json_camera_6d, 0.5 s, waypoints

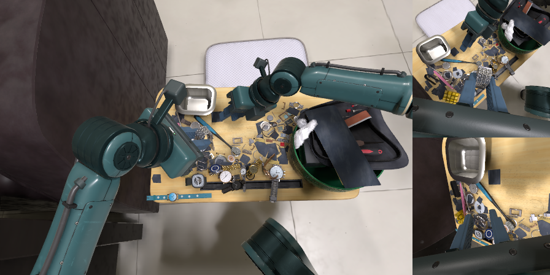R 62 -58 666, -49 31 81, 85 -1 52, 29. L -14 3 475, 50 -4 87, 62 71 -33, 19. Camera 729, -10 -34 -94
{"right": {"position": [0.062, -0.058, 0.666], "rotation": [-0.167, -0.952, 0.257, 0.854, -0.010, 0.520], "gripper": 0.029}, "left": {"position": [-0.014, 0.003, 0.475], "rotation": [0.604, -0.703, -0.376, 0.624, 0.710, -0.327], "gripper": 0.019}}

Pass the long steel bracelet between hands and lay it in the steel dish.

{"right": {"position": [0.031, -0.122, 0.757], "rotation": [0.111, -0.936, 0.334, 0.880, 0.248, 0.404], "gripper": 0.034}, "left": {"position": [-0.014, 0.003, 0.475], "rotation": [0.603, -0.703, -0.377, 0.624, 0.710, -0.327], "gripper": 0.000}}
